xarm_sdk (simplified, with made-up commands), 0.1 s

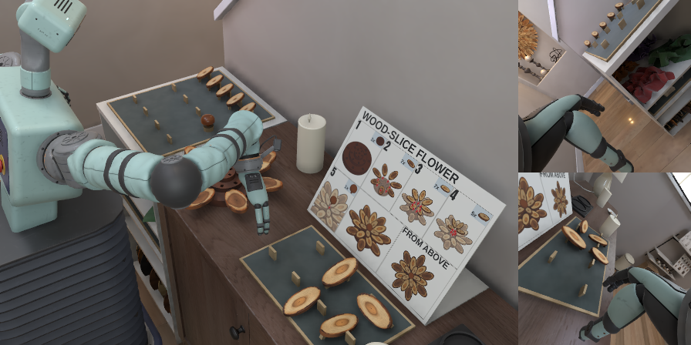R 416 -431 923, 5 5 -100, -34 -94 -7, 70, tips 13 -2 105, 18 81 105, 4 80 105. L 179 491 809, 0 0 -100, -100 0 0, 81, tips 13 10 103, 18 -89 104, 3 -90 105. Base. Camera -80 -1259 1816, 40 67 -62, 85 -52 -1
right.set_servo_cartesian([415.8, -430.7, 923.4, -176.0, -1.8, -20.2])
right.set_gripper_position(742)
right.move_thumb(12.6, -2.4, 104.5)
right.move_index(18.1, 80.7, 104.9)
right.move_middle(3.5, 80.5, 105.1)
left.set_servo_cartesian([178.5, 490.8, 808.8, -179.8, -0.2, -90.1])
left.set_gripper_position(850)
left.move_thumb(12.7, 10.4, 103.3)
left.move_index(17.8, -89.1, 104.3)
left.move_middle(3.4, -89.5, 105.2)
base.move(0.0, 0.0, 0.0)

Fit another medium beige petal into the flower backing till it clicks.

right.set_servo_cartesian([408.2, -484.6, 923.0, -178.3, -4.8, -14.6])
right.move_thumb(12.7, -2.3, 104.5)
right.move_index(18.2, 81.4, 105.1)
right.move_middle(3.4, 80.7, 105.7)
left.set_servo_cartesian([178.6, 490.9, 808.7, -179.8, -0.3, -90.1])
left.move_thumb(12.7, 10.3, 103.3)
